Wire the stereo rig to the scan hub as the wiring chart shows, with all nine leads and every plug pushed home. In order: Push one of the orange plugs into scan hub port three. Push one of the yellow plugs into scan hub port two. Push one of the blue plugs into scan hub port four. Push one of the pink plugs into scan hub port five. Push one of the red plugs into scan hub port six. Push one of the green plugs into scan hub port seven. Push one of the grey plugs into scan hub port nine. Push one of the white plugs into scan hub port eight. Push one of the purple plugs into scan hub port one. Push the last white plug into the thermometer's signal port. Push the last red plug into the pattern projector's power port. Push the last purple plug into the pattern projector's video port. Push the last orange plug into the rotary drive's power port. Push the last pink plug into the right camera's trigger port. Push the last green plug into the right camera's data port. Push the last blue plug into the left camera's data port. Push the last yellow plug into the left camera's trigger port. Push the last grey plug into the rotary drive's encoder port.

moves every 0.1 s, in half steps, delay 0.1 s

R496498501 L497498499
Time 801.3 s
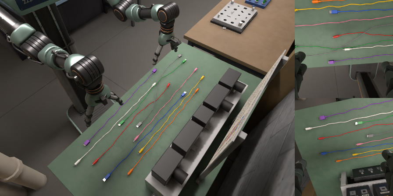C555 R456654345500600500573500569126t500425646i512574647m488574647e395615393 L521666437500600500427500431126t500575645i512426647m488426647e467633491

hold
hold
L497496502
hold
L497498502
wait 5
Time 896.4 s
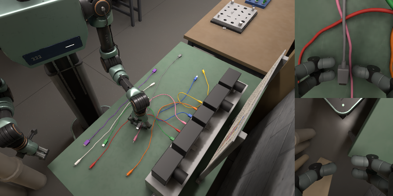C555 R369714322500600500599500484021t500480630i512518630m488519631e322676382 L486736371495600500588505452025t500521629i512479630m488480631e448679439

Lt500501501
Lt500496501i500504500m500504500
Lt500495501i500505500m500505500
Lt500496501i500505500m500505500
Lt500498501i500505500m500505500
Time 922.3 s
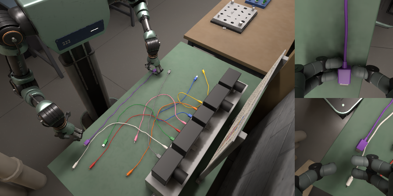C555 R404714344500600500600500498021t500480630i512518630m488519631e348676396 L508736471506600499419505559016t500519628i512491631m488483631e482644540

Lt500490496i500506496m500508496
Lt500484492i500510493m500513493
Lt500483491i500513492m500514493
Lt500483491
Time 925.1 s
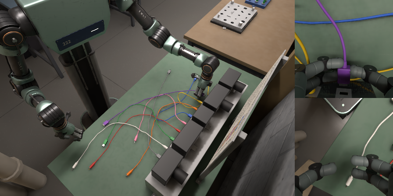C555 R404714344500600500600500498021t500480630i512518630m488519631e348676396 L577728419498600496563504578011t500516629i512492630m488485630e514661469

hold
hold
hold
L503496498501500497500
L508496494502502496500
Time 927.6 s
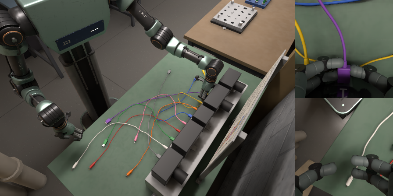C555 R404714344500600500600500498021t500480630i512518630m488519631e348676396 L582728415500600497563502578011t500516629i512492630m488485631e517657461

R481508486499516498500 Lt500492495i500503496m500506496
R469516475498530497500 L497496499t500502499i500491500m500497499
R457524464498544497500 L496492501t500506500i500487500m500494500
R446530452498552497500 L491482504500498500500t500506501i500487501m500494500
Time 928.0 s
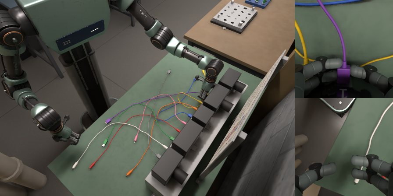C555 R400717339501600499598499482021t500480630i512518630m488519631e341673392 L582728415500600497563502578015t500518629i512488630m488483630e517657461

R440532446497556495500 L483472514500496500500t500505501i500493500
R443528451497552495500 L462466530500490500500t500502500i500498500m500498500
R454524463496544498500 L443464545500486500500t500499500
R464518471497534499500 L418468547501480502500t500499500
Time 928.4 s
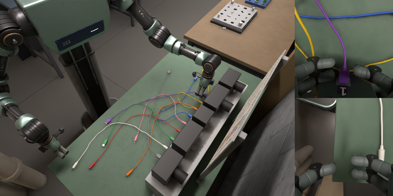C555 R388724328502600496584496445021t500480630i512518630m488519631e325662381 L576722419501600497559502581028t500523629i512479630m488479630e514660468

R474512479497520499500 L395476541501474502500
R483508485497510499500 L379484531501472502500
L367486521502470503500
L367486517502470503500
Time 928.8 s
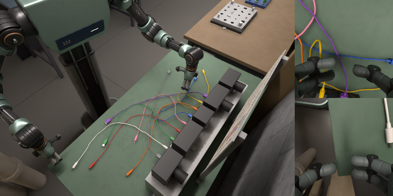C555 R383726324502600495575495434021t500480630i512518630m488519631e321657378 L553718427501600498543501590027t500522630i512479630m488479630e504667488

L362488517502468503500
L370488517501472502500
L383488516501480502500
L405490513501486502500
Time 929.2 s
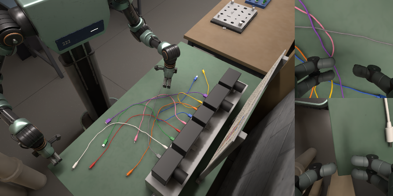C555 R383726324502600494575495434021t500480630i512518630m488519631e321657377 L525715431501600499523500597026t500522630i512479630m488479630e487673497

L436494509
L467498505
L487500502
hold
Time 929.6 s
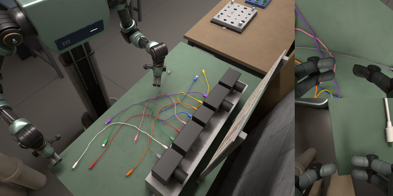C555 R383726324502600494575495434021t500480630i512518630m488519631e321658377 L513714432501600500518500598026t500522630i512479630m488479630e472676498

hold
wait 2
L499498503
hold
hold
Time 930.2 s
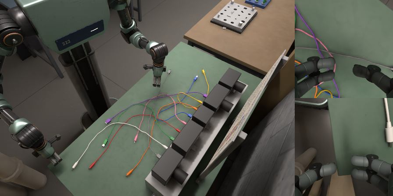C555 R383726324502600494575495434021t500480630i512518630m488519631e321658377 L513714432501600500519500598026t500522630i512479630m488479630e472676497

L499498503
R498488501e499490498 L499490503e503490501
R498474501e499474498 L499474503e503474501
R499460503e499462498 L499460503e503462501
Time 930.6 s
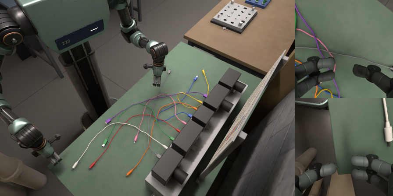C555 R383725324502600494575495434021t500480630i512518630m488519631e321657377 L513712432500600500519500598026t500522630i512479630m488479630e472675498

R499450503e497454495 L499450503e504460499
R499448503e496452493 L499450503e506460498
R499456503e499458498 L499458503e503460498
R501462502e503462501 L501462502e502460499
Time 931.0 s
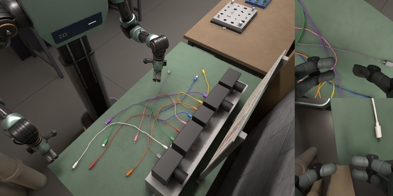C555 R383714324502600494575495434021t500480630i512518630m488519631e320647376 L513702432501600500519500598026t500522630i512479630m488479630e473667498

R501460502e502462499 L501460502e502460499
R499460503e500462500 L498462501e500460500
R499472503e506468506 L498472501e494462499
R498486501e507482507 L499486503e494474499
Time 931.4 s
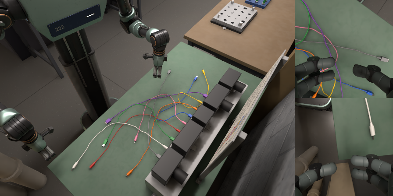C555 R383706324502600494575495434021t500480630i512518630m488519631e320639376 L513694432500600500519500598026t500522630i512479630m488479630e473658498

hold
hold
hold
hold
B500501501
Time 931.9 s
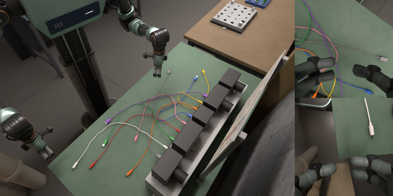C555 R383706324502600495575495434021t500480630i512518630m488519631e321637377 L513693432500600500519500598026t500522630i512479630m488479630e472655498

B499506511
L499498503 B498515528
R503496505500500500500 B497523544
B496528552
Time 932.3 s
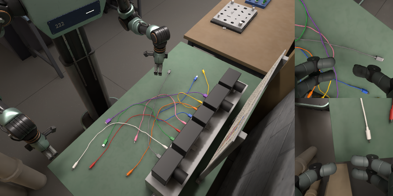C555 R389706324503600495578495437021t500480630i512518630m488519631e326636376 L515693437501600500515500599026t500522630i512479630m488479630e472655502

B496528552
R501496504 B497523543
L493496497500500500500 B498514527
hold
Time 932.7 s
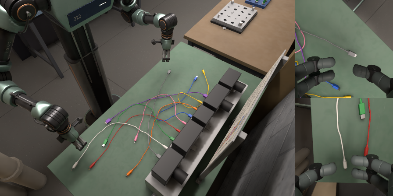C555 R417705334503600495586495449021t500480630i512518630m488519631e346637374 L525693464500600500500500600026t500522630i512479630m488479630e472655521

hold
hold
hold
hold
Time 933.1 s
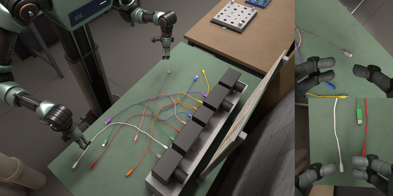C555 R418706333503600496587495451021t500480630i512518630m488519631e348636374 L524693466500600500498500600026t500522630i512479630m488479630e471655522

hold
hold
hold
hold
